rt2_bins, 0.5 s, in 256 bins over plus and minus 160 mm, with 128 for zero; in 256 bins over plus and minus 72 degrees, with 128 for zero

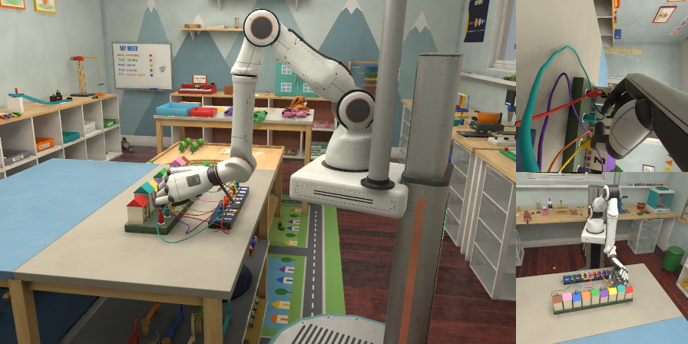R 598 224 827, 78 -24 -58, 38 91 14, 10, tips 25 44 155, 25 89 157, 9 61 105, -14 56 94, -30 56 84. Base. Camera -274 1302 1338, 43 -86 -28, -89 -45 2

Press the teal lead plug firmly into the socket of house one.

0 135 125 111 128 128 128 238 128 128 128 128 128 128 128 128 128 128 128 128 128 128 128 128 128 128
